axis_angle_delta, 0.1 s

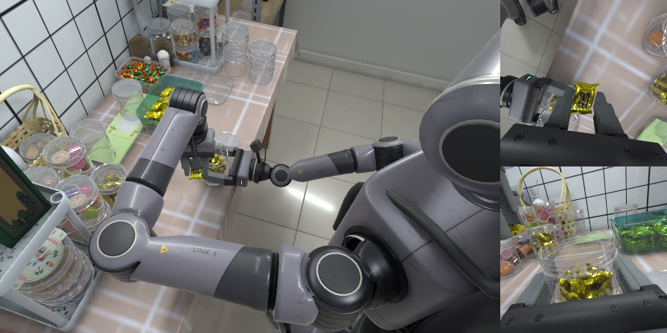R 523 240 56, 64 77 -1, 77 -64 1, 85. L 459 295 130, 0 0 -100, 46 89 0, 34. Camera -3 435 765, 51 -33 -79, -48 -88 6

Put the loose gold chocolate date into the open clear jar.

right position: 0.0 0.0 0.0; rotation: 0.02 0.96 -0.28 0.1; gripper: 7.5
left position: 2.7 -3.3 0.6; rotation: 0.00 0.00 1.00 12.5; gripper: 3.0
